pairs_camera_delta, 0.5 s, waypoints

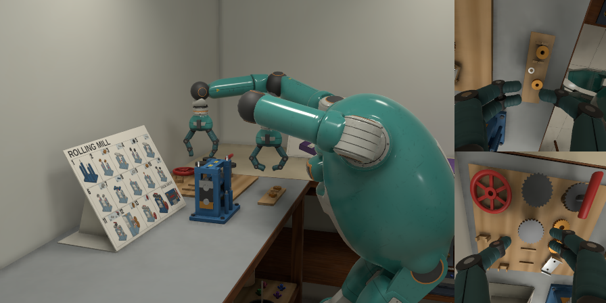R -98 5 2066, 1 98 22, 99 2 -15, 62, tips 0 -40 145, 12 39 146, -12 39 146. L 143 66 1884, 1 98 20, 98 3 -21, 24, tips 0 21 130, 12 -20 131, -12 -20 131. Base. Camera 1369, -1 -98 -22

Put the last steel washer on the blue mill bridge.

R: position x=+0 y=+0 z=+0 rotation rx=-0.1 ry=-0.1 rz=+0.0 grip=+1 thumb thumb_x=+0 thumb_y=+1 thumb_z=+0 index index_x=+0 index_y=+0 index_z=+0 middle middle_x=+0 middle_y=+0 middle_z=+0 | L: position x=+7 y=+84 z=+24 rotation rx=+0.8 ry=-2.5 rz=-0.6 grip=-1 thumb thumb_x=+0 thumb_y=+0 thumb_z=+0 index index_x=+0 index_y=+0 index_z=+0 middle middle_x=+0 middle_y=+0 middle_z=+0 | base forward=+0 left=+0 turn_left=+0.0
